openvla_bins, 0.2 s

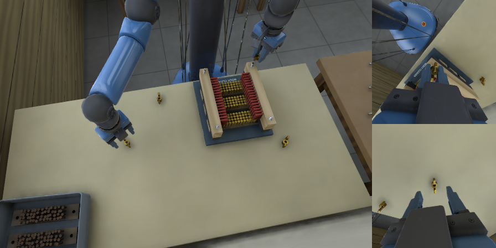R -222 46 763, 1 38 92, -70 66 -27, 62. L 267 -248 794, 1 38 92, 63 71 -30, 18. Base. Camera 789, -1 -39 -92

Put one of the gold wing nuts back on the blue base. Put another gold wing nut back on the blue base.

128 131 134 128 134 142 125 128 128 128 128 128 128 1 128 128 128
